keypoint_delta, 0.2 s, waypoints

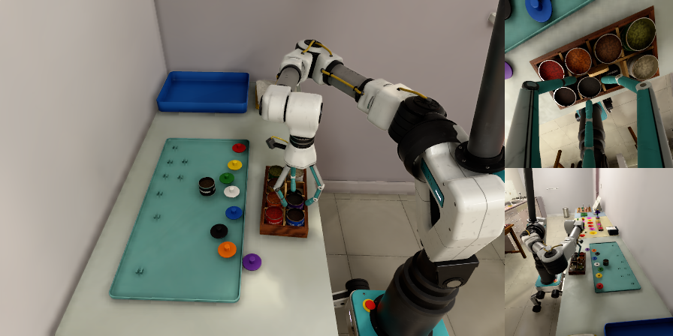R 124 694 644, 1 100 1, 84 -2 54, 58, tips 0 -36 200, 31 17 199, -31 18 200. Base. Camera 753, 0 67 74, 100 0 0

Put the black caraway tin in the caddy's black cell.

R447461515496500498503499503t500500500i500500500m500500500 B500500500
